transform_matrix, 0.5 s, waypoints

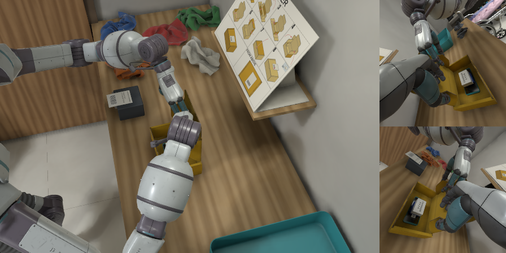R 698 -40 182, 19 5 -98, 17 98 9, 43, tips 21 24 154, 30 87 155, 6 87 154. L 694 96 181, 19 -5 -98, -22 97 -9, 46, tips 21 -22 154, 30 -88 155, 6 -88 154. Base. Camera 501 -813 1239, 16 61 -78, 96 -26 0
right matrix: -0.966 0.175 0.189 0.698 0.188 0.981 0.052 -0.040 -0.176 0.086 -0.981 0.182; gripper: 0.043; thumb: 0.021 0.024 0.154; index: 0.030 0.087 0.155; middle: 0.006 0.087 0.154
left matrix: -0.957 -0.220 0.191 0.694 -0.233 0.971 -0.048 0.096 -0.175 -0.091 -0.980 0.181; gripper: 0.046; thumb: 0.021 -0.022 0.154; index: 0.030 -0.088 0.155; middle: 0.006 -0.088 0.154
base: 0.000 0.000 0.000

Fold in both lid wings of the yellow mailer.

right matrix: -0.965 0.182 0.190 0.696 0.195 0.979 0.052 -0.037 -0.177 0.087 -0.980 0.182; thumb: 0.022 0.025 0.153; index: 0.030 0.088 0.155; middle: 0.006 0.089 0.155
left matrix: -0.955 -0.228 0.192 0.694 -0.241 0.969 -0.047 0.094 -0.176 -0.092 -0.980 0.181; gripper: 0.044; thumb: 0.022 -0.025 0.154; middle: 0.006 -0.089 0.154
